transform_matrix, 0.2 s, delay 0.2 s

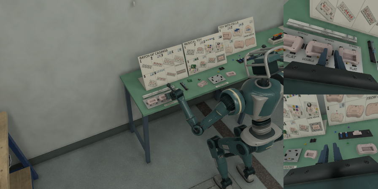R 472 -357 973, 82 13 -56, 15 -99 -1, 16. L 486 453 859, 73 0 -69, 2 -100 3, 23. Base. Camera -792 1158 2242, 68 -25 -68, -40 -92 -6
right matrix: 0.555 0.151 0.818 0.472 0.074 -0.988 0.132 -0.357 0.829 -0.012 -0.559 0.973; gripper: 0.016
left matrix: 0.685 0.020 0.728 0.486 0.033 -0.999 -0.003 0.453 0.728 0.026 -0.685 0.859; gripper: 0.023
base: 0.000 0.000 0.000

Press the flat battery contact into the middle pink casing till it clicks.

right matrix: 0.556 0.151 0.817 0.473 0.075 -0.988 0.131 -0.356 0.828 -0.011 -0.561 0.972
left matrix: 0.714 0.015 0.700 0.487 0.033 -0.999 -0.012 0.450 0.699 0.031 -0.714 0.852; gripper: 0.022
